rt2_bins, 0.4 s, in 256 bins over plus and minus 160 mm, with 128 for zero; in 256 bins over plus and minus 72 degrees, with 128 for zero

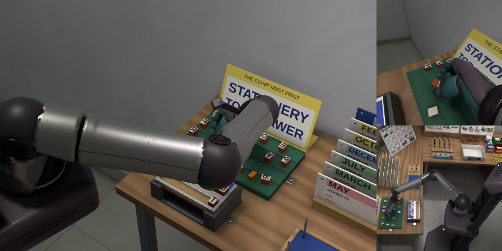R 577 67 31, -36 25 -90, 58 82 0, 19, tips 15 24 125, 15 71 126, 7 43 74, -10 40 66, -21 39 60. Base. Camera -167 -778 1087, 46 59 -67, 77 -63 -3

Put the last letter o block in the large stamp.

0 128 128 123 128 128 128 205 128 128 128 128 128 128 128 128 128 128 128 128 128 128 128 128 128 128
